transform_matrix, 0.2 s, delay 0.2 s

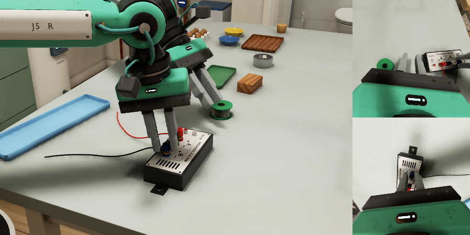R 844 -114 60, 16 4 -99, -96 -21 -17, 19. L 889 51 73, 65 -27 -71, -39 -92 0, 22. Camera 1031 -695 421, -25 85 -46, 96 28 0
right matrix: 0.213 -0.963 0.162 0.844 -0.977 -0.210 0.039 -0.114 -0.004 -0.167 -0.986 0.060; gripper: 0.019
left matrix: 0.657 -0.386 0.648 0.889 -0.272 -0.922 -0.275 0.051 0.704 0.004 -0.711 0.073; gripper: 0.022

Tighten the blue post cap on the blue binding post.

right matrix: 0.634 -0.756 0.163 0.846 -0.770 -0.638 0.033 -0.112 0.079 -0.147 -0.986 0.061; gripper: 0.009
left matrix: 0.657 -0.386 0.648 0.889 -0.272 -0.922 -0.275 0.051 0.703 0.005 -0.711 0.073
